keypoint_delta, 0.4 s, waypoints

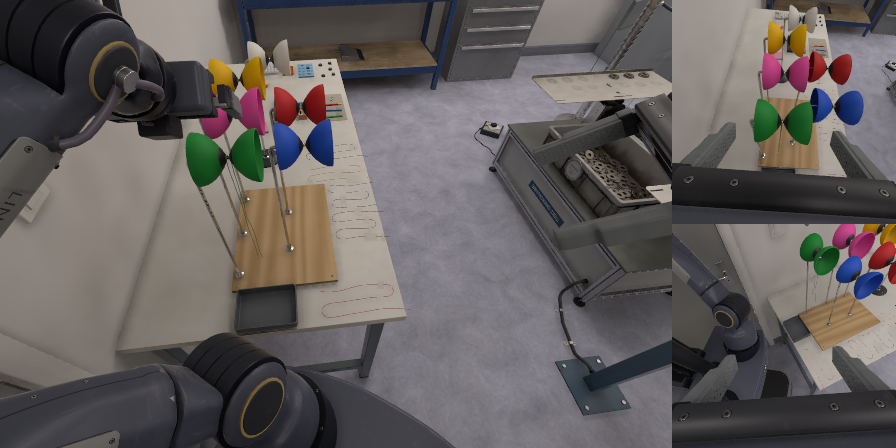R 215 217 219, -74 65 16, 25 4 97, 110. L -196 236 385, -7 68 73, 100 0 10, 110. Camera 1556, 0 78 63, 100 0 0

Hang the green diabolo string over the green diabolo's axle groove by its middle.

done
